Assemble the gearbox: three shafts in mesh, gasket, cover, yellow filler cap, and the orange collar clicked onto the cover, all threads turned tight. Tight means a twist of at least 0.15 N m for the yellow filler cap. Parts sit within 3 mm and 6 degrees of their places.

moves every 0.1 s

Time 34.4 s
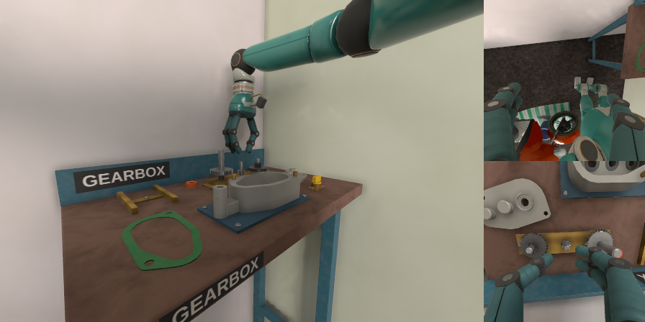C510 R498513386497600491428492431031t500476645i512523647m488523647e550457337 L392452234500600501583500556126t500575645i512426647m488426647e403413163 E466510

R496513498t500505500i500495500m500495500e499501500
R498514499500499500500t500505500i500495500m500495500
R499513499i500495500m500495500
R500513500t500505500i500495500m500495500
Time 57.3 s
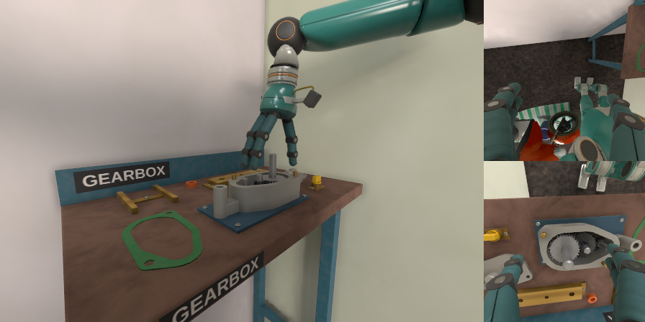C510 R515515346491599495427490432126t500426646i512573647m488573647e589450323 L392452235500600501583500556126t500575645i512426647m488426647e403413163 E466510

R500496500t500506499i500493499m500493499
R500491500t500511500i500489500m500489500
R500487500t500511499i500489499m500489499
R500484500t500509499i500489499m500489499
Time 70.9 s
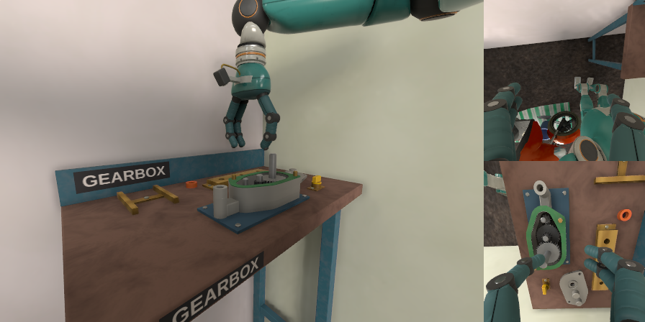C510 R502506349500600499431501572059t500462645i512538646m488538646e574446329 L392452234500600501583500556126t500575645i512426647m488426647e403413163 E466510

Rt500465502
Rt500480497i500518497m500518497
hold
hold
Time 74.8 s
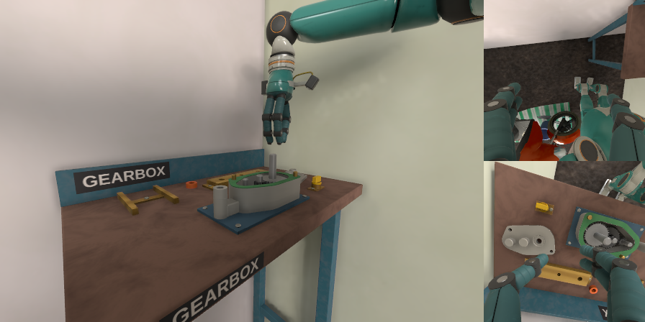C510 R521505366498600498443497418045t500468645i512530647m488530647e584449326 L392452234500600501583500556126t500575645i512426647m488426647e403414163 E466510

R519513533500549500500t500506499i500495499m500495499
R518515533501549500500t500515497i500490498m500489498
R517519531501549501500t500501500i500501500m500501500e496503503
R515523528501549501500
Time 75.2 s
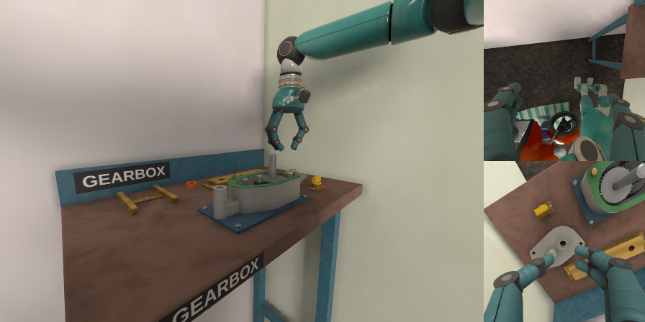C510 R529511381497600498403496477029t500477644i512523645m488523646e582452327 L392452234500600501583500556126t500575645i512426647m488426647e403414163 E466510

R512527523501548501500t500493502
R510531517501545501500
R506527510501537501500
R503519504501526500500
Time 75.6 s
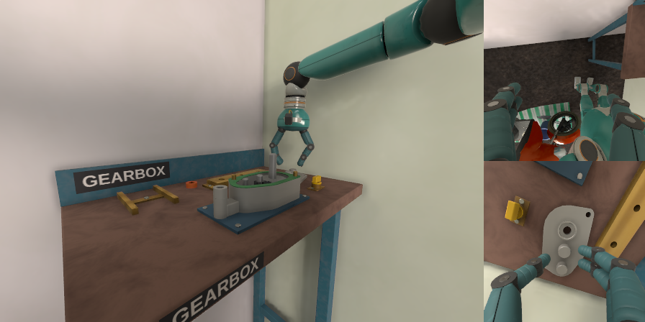C510 R533523388495600501409495541042t500470645i512529646m488529647e581455329 L392452235500600501583500556126t500575645i512426647m488426647e403413163 E466510

R500510501501513500500
hold
R500500500
R501500500500500500500
hold
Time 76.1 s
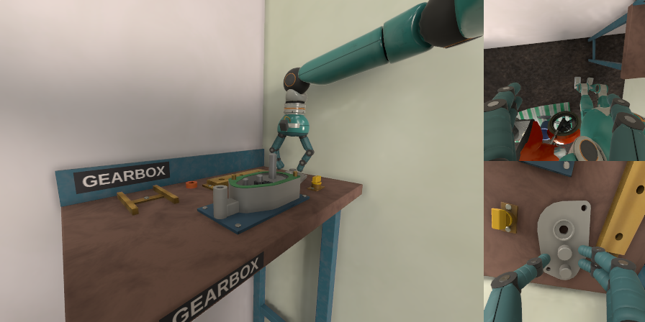C510 R533526389496600503414495551042t500470645i512529646m488529647e581456329 L392452234500600501583500556126t500575645i512426647m488426647e403413163 E466510

hold
R500502499t500504500i500496500m500496500
R501505498500501500500t500505500m500495500
R501508498t500505500i500495500m500495500
R500508499t500503499
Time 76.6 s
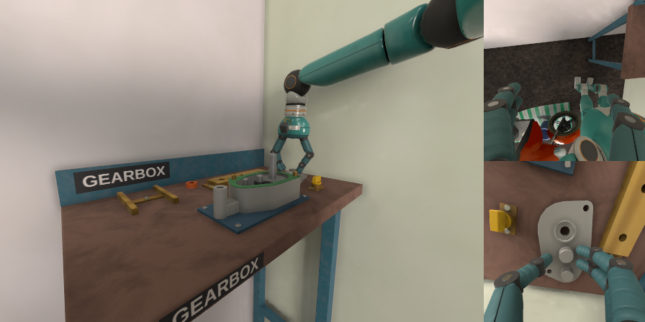C510 R534528388496600503415495552034t500474645i512525646m488525647e582457329 L392452234500600501583500556126t500575645i512426647m488426647e403413163 E466510

R499508500t500511497i500491498m500491498
R500508500t500504499i500498499m500497499
Rt500499501i500501500m500501500
Rt500495502i500503501m500504501
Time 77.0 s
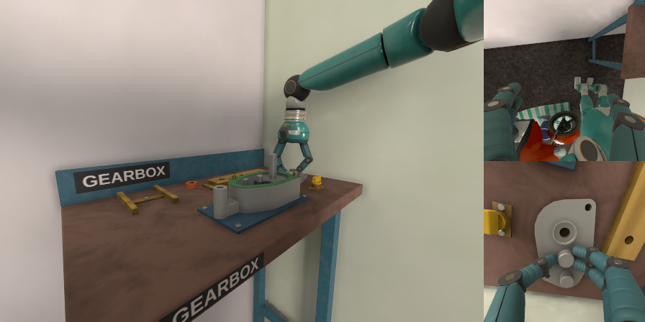C510 R534530388496600503415495552023t500481644i512521645m488521646e581458329 L392452234500600501583500556126t500575645i512426647m488426647e403413163 E466510

Rt500494502m500503501
Rt500494502
R500502500
Rt500494501
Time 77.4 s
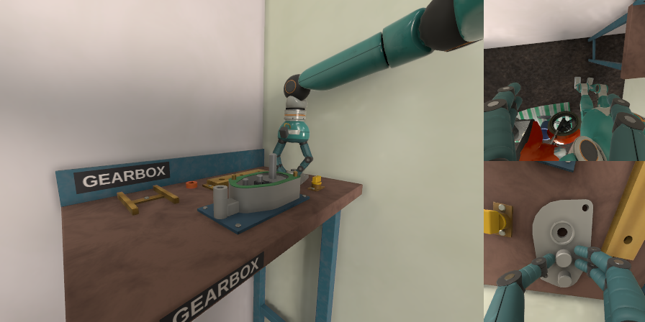C510 R534530388496600503415495552029t500477645i512523646m488523647e581457329 L392452234500600501583500556126t500575645i512426647m488426647e403413163 E466510

Rt500495501
hold
Rt500503501i500496500m500495500
R500502500
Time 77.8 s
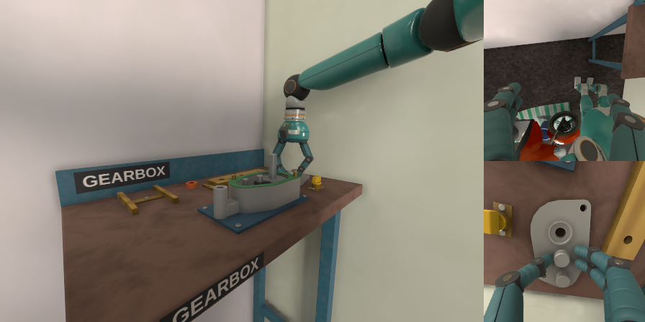C510 R534530388496600503415495552030t500475645i512522646m488523647e581457329 L392452234500600501583500556126t500575645i512426647m488426647e403413163 E466510

Rt500504500i500496500m500495500
Rt500505500i500496500m500495500
R500503500t500505500i500496500m500495500
Ri500496500m500498500
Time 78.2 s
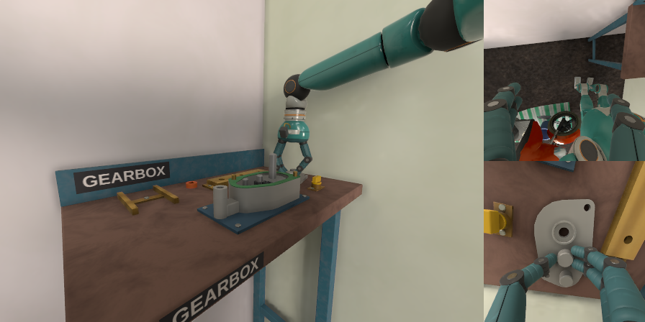C510 R534530388496600503415495552020t500481645i512517646m488518647e581457329 L392452234500600501583500556126t500575645i512426647m488426647e403413163 E466510

Rt500505500i500496500m500500499
Rt500499500i500496500
Rt500509497i500493498m500490497
Rt500519491i500485494m500481493
Rt500527486i500480490m500476490
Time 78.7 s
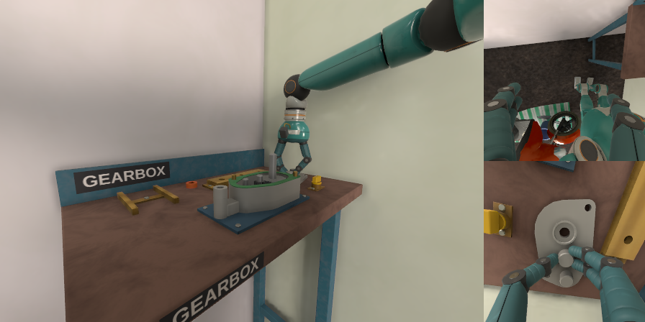C510 R534530388496600503415495552015t500484645i512514646m488517646e581458329 L392452234500600501583500556126t500575645i512426647m488426647e403413163 E466510

Ri500481491
hold
Rm500477490
hold
R500498500500499500500
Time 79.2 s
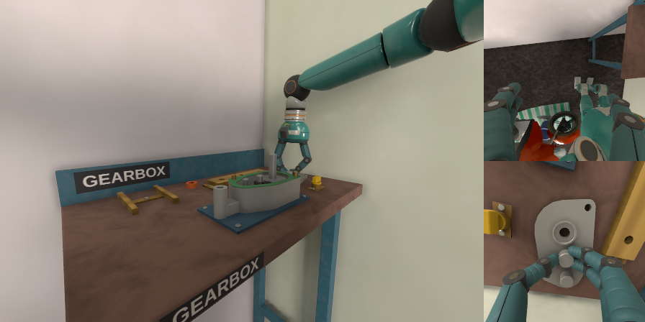C510 R534530388496600503415495552013t500485644i512513645m488517646e581458329 L392452234500600501583500556126t500575645i512426647m488426647e403413163 E466510

R500493500500497500500
R498483497500487500500t500522489i500484493m500479491e501492498
R495473492500472500500t500523488i500483492m500478491e502488497
R491468486500460500500t500524488i500482492m500477491
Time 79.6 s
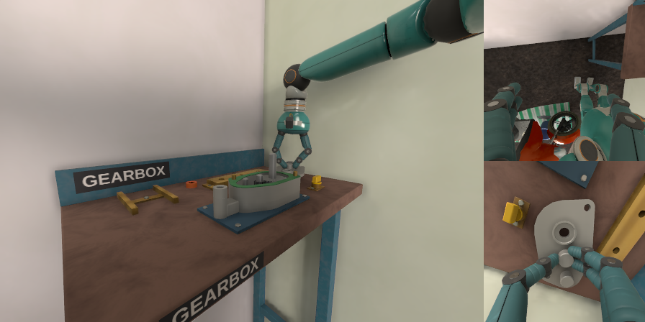C510 R532522386495600502403495526014t500485644i512513645m488517646e582455328 L392452234500600501583500556126t500575645i512426647m488426647e403413163 E466510

R488468479499453500500
R485471474499450500500
R483473471499449500500
R482476469499449500500
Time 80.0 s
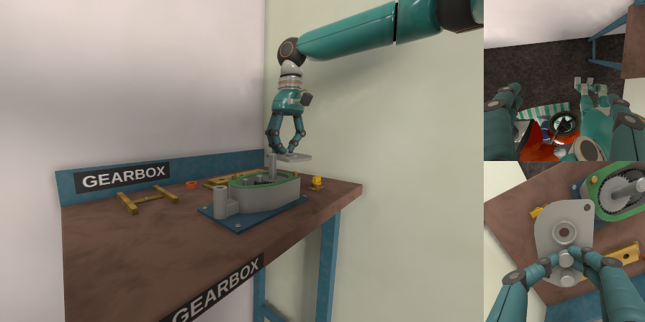C510 R526511374496600498412495453013t500485644i512513646m488517647e584452326 L392452234500600501583500556126t500575645i512426647m488426647e403413163 E466510

R482479468499449500500e499491498
R481481468499450500500
R480482467499449500500
R480484466499449500500
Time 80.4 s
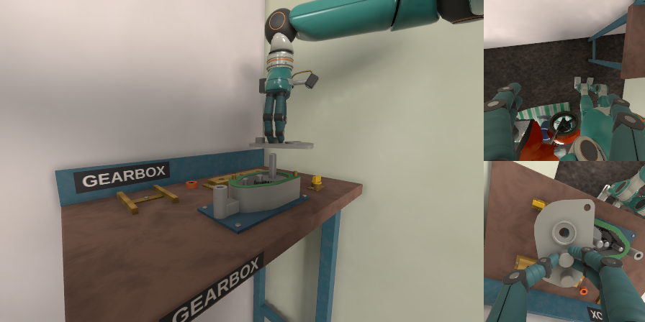C510 R519503362498600495460495409013t500485644i512513646m488517647e584449326 L392452234500600501583500556126t500575645i512426647m488426647e403413163 E466510

R480486465499450500500
R480489464499450500500
R479492464499449500500e489495504
R482499468500454500500
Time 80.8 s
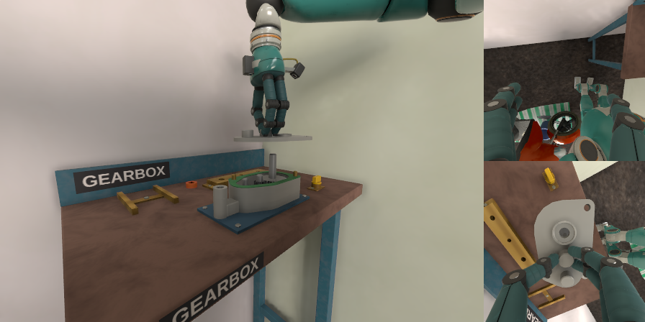C510 R509499345502600495542495409013t500485644i512513646m488517647e580448327 L392452234500600501583500556126t500575645i512426647m488426647e403413163 E466510

R486506476500463500500
R492511485499475500500
R497512494499487500500
R499510499
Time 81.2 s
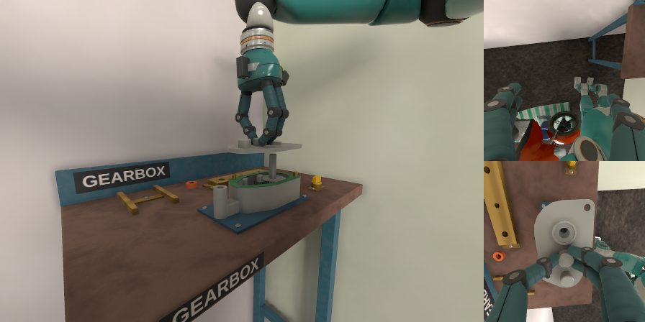C510 R506504339504600496568495427013t500485644i512513646m488517647e578449329 L392452234500600501583500556126t500575645i512426647m488426647e403413163 E466510

hold
R500500500500500500500
hold
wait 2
R501500500500501500500
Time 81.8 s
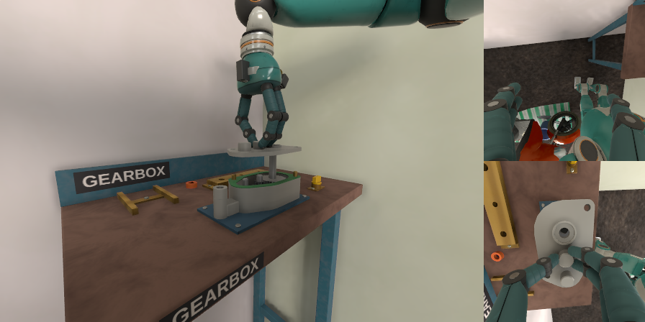C510 R506504339503600496568495427013t500485644i512513646m488517647e578449329 L392452234500600501583500556126t500575645i512426647m488426647e403413163 E466510

R501501501499502500500
R501503502
R501504501
R500505500
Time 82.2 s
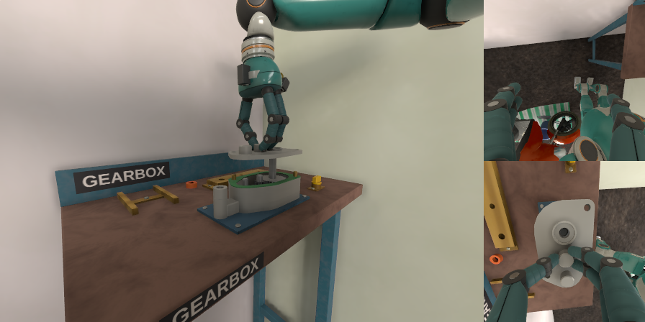C510 R507506340503600495567494426013t500485644i512513646m488517647e578450329 L392452234500600501583500556126t500575645i512426647m488426647e403413163 E466510

R500505500
R500504500
R500504500
R500504499m500476490
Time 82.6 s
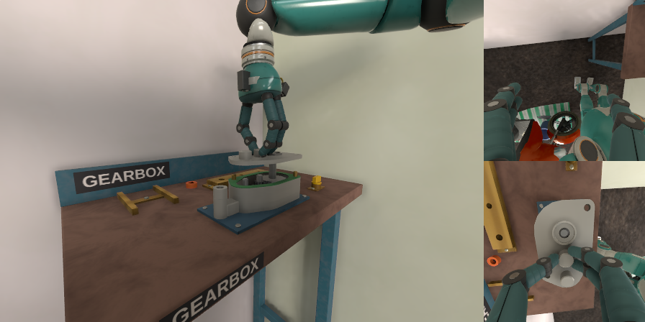C510 R507508340503600495567494426013t500485644i512513646m488517647e578450329 L392452234500600501583500556126t500575645i512426647m488426647e403413163 E466510

R500505499
R500505500
R500504500
R500504500
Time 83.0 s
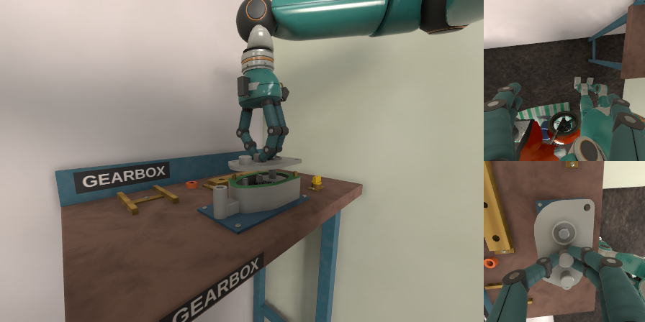C510 R507511340503600495567494426013t500485644i512513646m488517647e578451329 L392452234500600501583500556126t500575645i512426647m488426647e403413163 E466510

R500504500
R500504500
R500504500
R500505500
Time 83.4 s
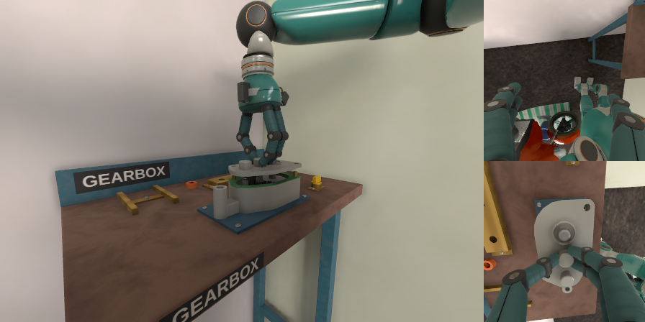C510 R507513340503600495567494426013t500485644i512513646m488517647e578452329 L392452234500600501583500556126t500575645i512426647m488426647e403413163 E466510

R500505500
R500505500
R500504500
R500504500
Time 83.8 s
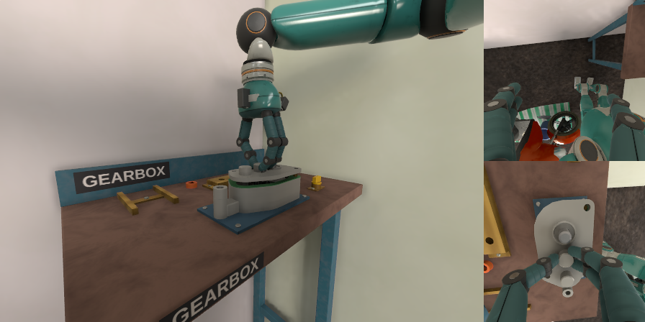C510 R507516340503600495567494426013t500485644i512513646m488517647e578453330 L392452234500600501583500556126t500575645i512426647m488426647e403413163 E466510

R500504500
R500505500
R500505500
R500503499
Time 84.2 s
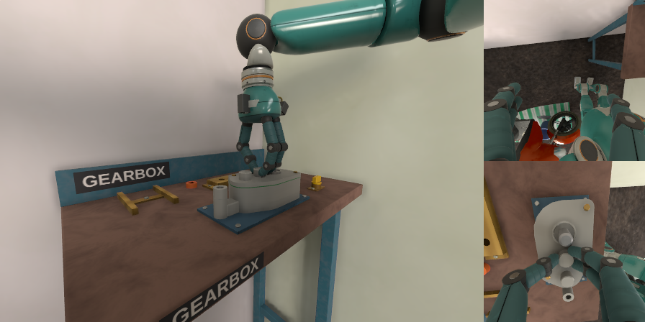C510 R507518340503600495567494426013t500485644i512513646m488517647e578453330 L392452234500600501583500556126t500575645i512426647m488426647e403413163 E466510

R500501499
R500499500
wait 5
R500500500t500513495i500491496m500487495
Rt500499500i500499500m500499500
Rt500498500i500501500m500501500
Rt500497500i500502500m500502500
R500500500t500497500i500503500m500503500
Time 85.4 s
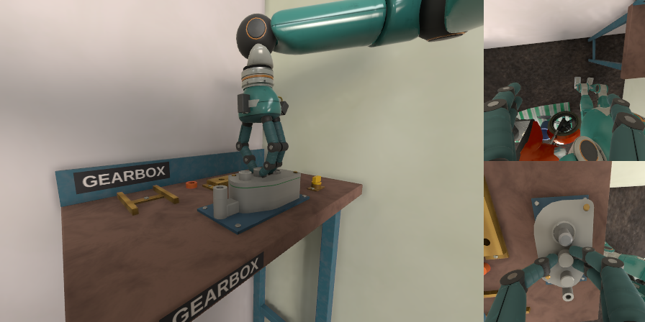C510 R507518340503600495567494426019t500482644i512516646m488519647e578453330 L392452234500600501583500556126t500575645i512426647m488426647e403413163 E466510

Rt500494500i500508500m500506500
Rt500492501i500509500m500506500
Rt500492501m500504500
Rt500493501i500503500m500501499
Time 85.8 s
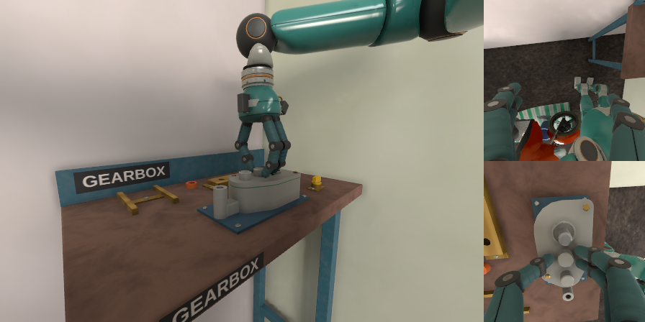C510 R507517340503600495567494426032t500475645i512524646m488525647e578453330 L392452234500600501583500556126t500575645i512426647m488426647e403414163 E466510

hold
Rt500496501
R500500500
R500497500
R500493500m500500501
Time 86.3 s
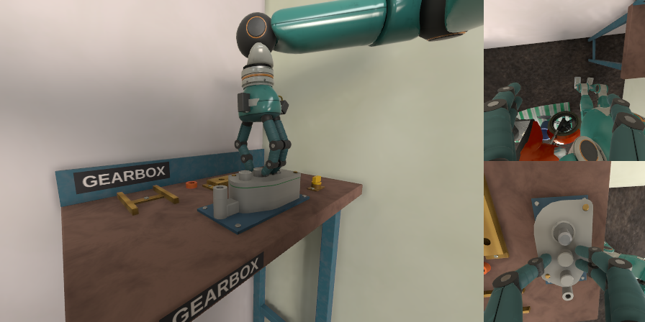C510 R507517340503600495567494426036t500471646i512524646m488524646e578453330 L392452235500600501583500556126t500575645i512426647m488426647e403413163 E466510

R501487501t500502500
R503481502500500501500t500504500
R510479506
R519479512501500500500
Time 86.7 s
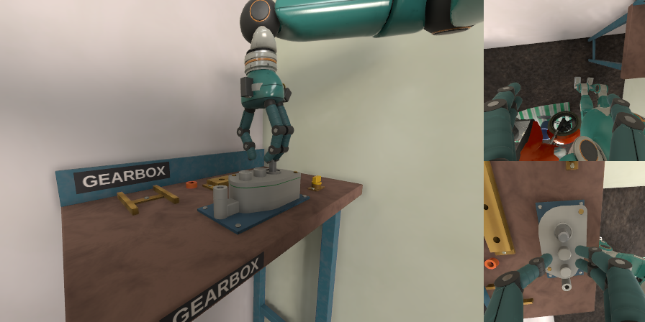C510 R509510341502600495567495426033t500474646i512524646m488524647e580451328 L392452234500600501583500556126t500575645i512426647m488426647e403413163 E466510

R528484519501500500500
R536491524
R541499527501500501500
R542506527502499501500
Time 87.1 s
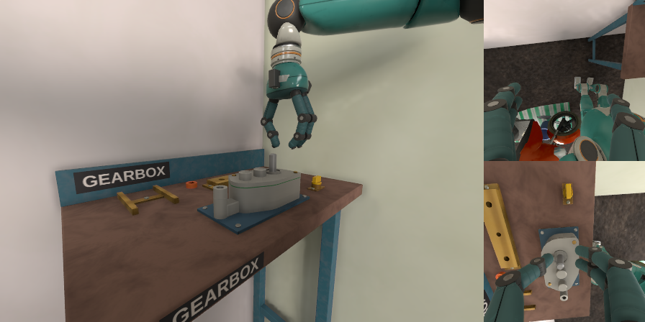C510 R523505351501600496567497426033t500474646i512524646m488524647e590450322 L392452234500600501583499556126t500575645i512426647m488426647e403414163 E466510

R541514526
R539520525501500500500
R534525522501500500500
R526529516502499500500
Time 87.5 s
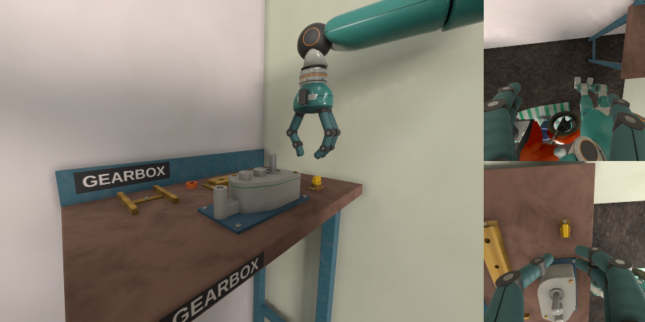C510 R539513361500600498568498426033t500475646i512524646m488524647e598450317 L392452234500600501583499556126t500575645i512426647m488426647e403414163 E466510

R517527511
R509522505501500501500
R503513502
R500505500
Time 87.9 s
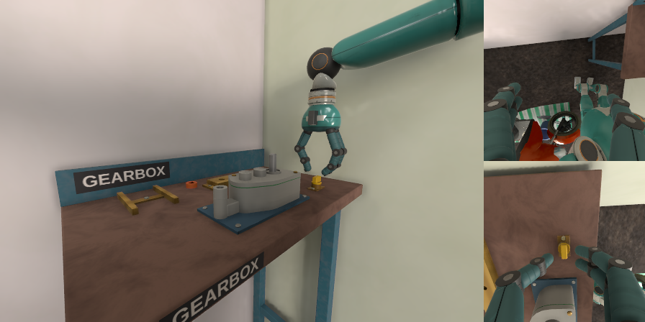C510 R544523364499600500568500427033t500475646i512524646m488524647e599451316 L392452234500600501583500556126t500575645i512426647m488426647e403414163 E466510

R500501500
hold
hold
hold
R500504500500501499500t500506500i500496501m500494500
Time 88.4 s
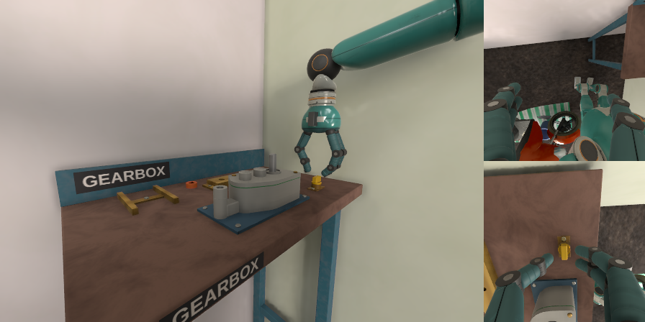C510 R544523364499600500568500426032t500475646i512524646m488524647e599451316 L392452234500600501583500556126t500575645i512426647m488426647e403413163 E466510

R501509500
R501511500t500506499i500496500m500494499
R501510500t500506500i500494500m500494500
R500506500t500505500i500494500m500494500
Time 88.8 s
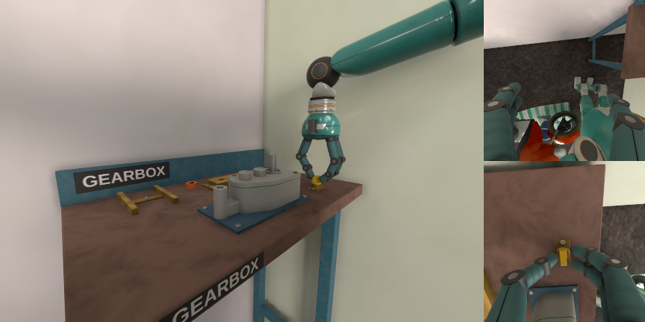C510 R545527364500600500567500426018t500482645i512519647m488517647e599452316 L392452234500600501583500556126t500575645i512426647m488426647e403413163 E466510

Rt500505500i500495500m500495500
Rt500505500i500494500m500494500
R500500500t500505500i500494500m500494500
Rt500505500i500494500m500495500
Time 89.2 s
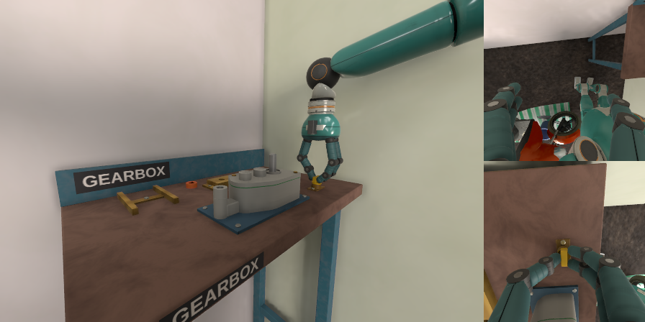C510 R545528364500600500567500426008t500487646i512513647m488511647e599452317 L392452234500600501583500556126t500575645i512426647m488426647e403413163 E466510

Rt500500499i500494500m500499500
Rt500509496i500493497m500493497
Rt500518491i500488494m500486494
Rt500525487i500484491m500481491
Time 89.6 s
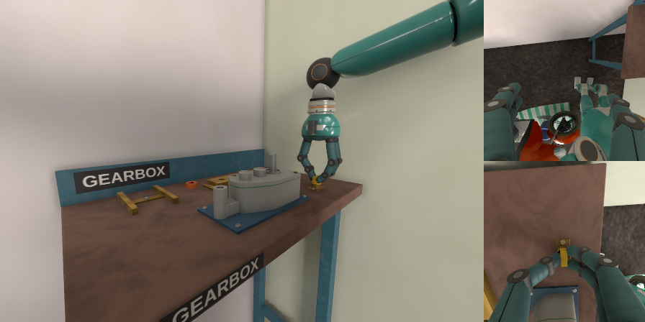C510 R545528364500600500567500426005t500488645i512511647m488510647e599452317 L392452234500600501583500556126t500575645i512426647m488426647e403413163 E466510

hold
Ri500483492m500481491
hold
R500499500
R500495500
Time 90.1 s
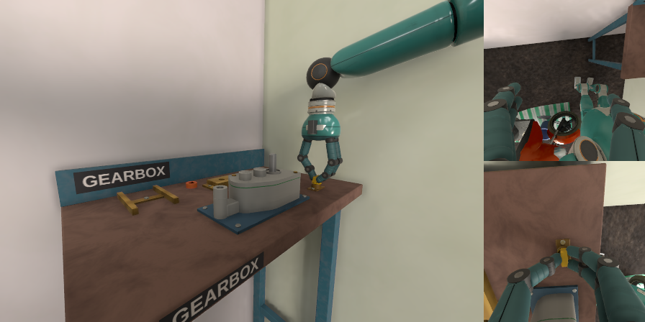C510 R545527364500600500567500426005t500489645i512511646m488510647e599452316 L392452234500600501583500556126t500575645i512426647m488426647e403413163 E466510

R500489500
R499482499500498500500
R496475497500495500500
R487468491500491500500
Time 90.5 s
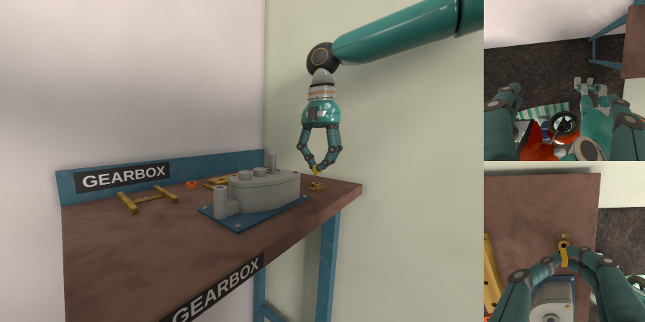C510 R543518363500600500571500430005t500489645i512511646m488510647e600451315 L392452234500600501583500556126t500575645i512426647m488426647e403413163 E466510

R478465484500488500500
R468468477500485500500
R463474473500485500500e486496510
R459480470500484500500e482496513
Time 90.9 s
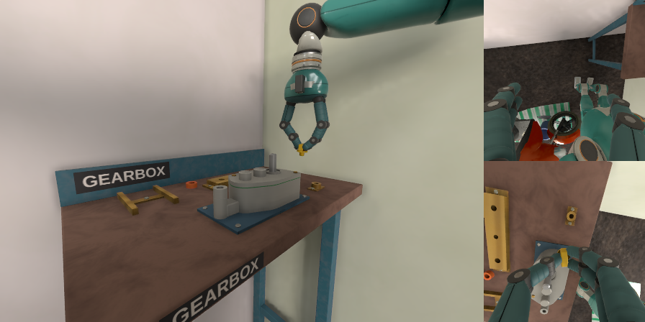C510 R529506353500600501585500447005t500489645i512511646m488510647e596449318 L392452235500600501583500556126t500575645i512426647m488426647e403413163 E466510

R457484469500484500500e479497515
R456489468499485500500
R456492468499485500500
R456496468499484500500
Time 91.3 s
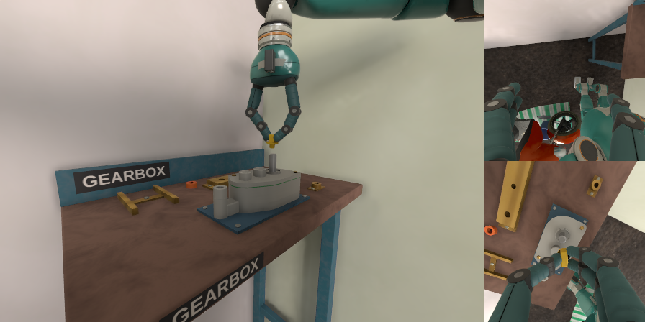C510 R513501341500600501594500465005t500489645i512511646m488510647e585449325 L392452234500600501583500556126t500575645i512426647m488426647e403413163 E466510

R456499467500484500500
R456503467500485501500e461499516
R459507470499486501500
R469512477499488500500
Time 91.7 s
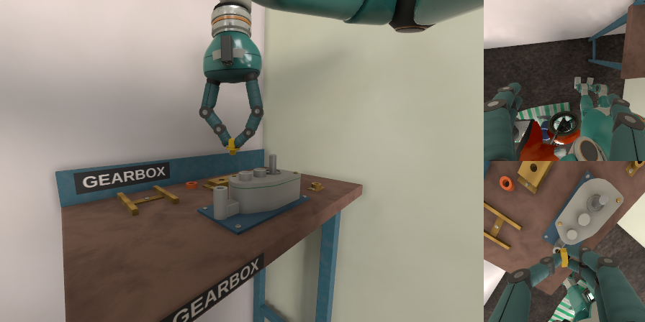C510 R493503326501600500599499490005t500489645i512511646m488510647e568449332 L392452234500600501583500556126t500575645i512426647m488426647e403413163 E466510

R479516484500491500500
R489516492500495501500
R497513497
R500508500
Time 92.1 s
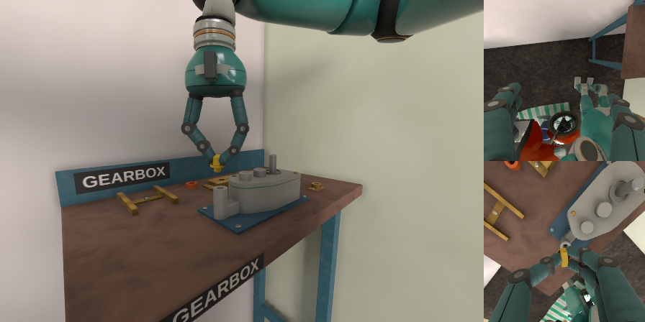C510 R489509322500600500600500496005t500489645i512511646m488510647e562452335 L392452234500600501583500556126t500575645i512426647m488426647e403414163 E466510

hold
hold
hold
R501500500500499500500
hold
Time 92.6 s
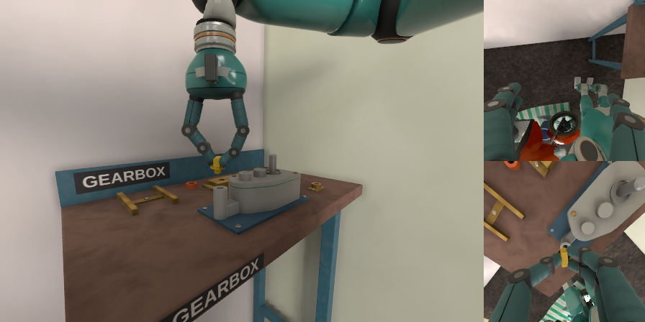C510 R489510323500600500600500497005t500489645i512511646m488510647e562453335 L392452234500600501583500556126t500575645i512426647m488426647e403414163 E466510

R500500500
hold
Rt500522489m500480490
R500502500500499500500
R501505500500498500500
R501506500499497500500
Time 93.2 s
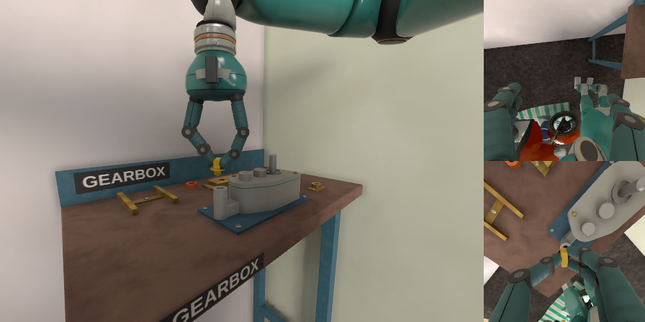C510 R489510323500600500600500498005t500489645i512511646m488510647e562453335 L392452234500600501583500556126t500575645i512426647m488426647e403414163 E466510

R501506500
R501506500500498500500
R501506499500497500500
R500505500
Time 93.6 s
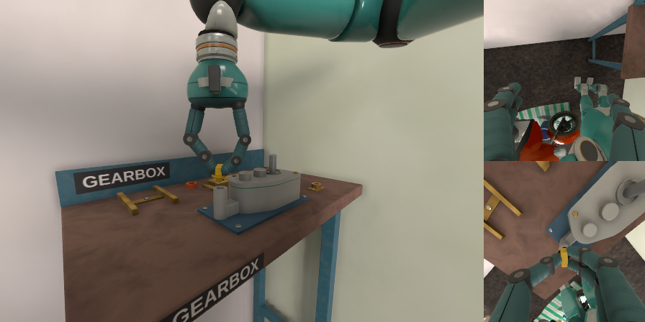C510 R489513322500600500600500502005t500489645i512511646m488510647e563454335 L392452234500600501583500556126t500575645i512426647m488426647e403414163 E466510

R500505500
R500505500
R500506500
R500505500
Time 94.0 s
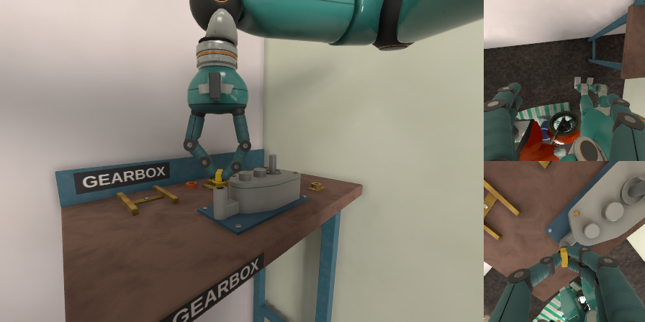C510 R489515323500600500600500503005t500489645i512511646m488510647e563455335 L392452234500600501583500556126t500575645i512426647m488426647e403414163 E466510

R500505500
hold
hold
hold
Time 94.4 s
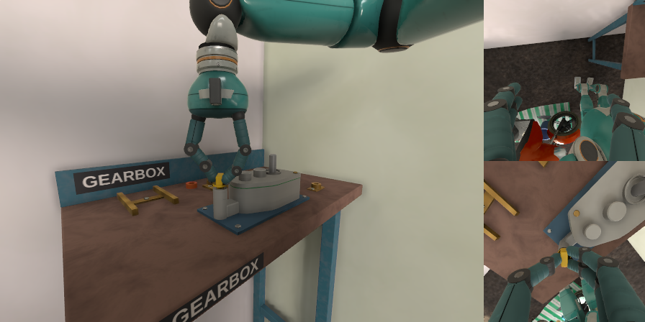C510 R489517323500600500600500503005t500489645i512511646m488510647e563456335 L392452234500600501583500556126t500575645i512426647m488426647e403414163 E466510

hold
R500501500500507500500t500523487i500482491m500479489
R500501500500520500500
R500501500500532501500
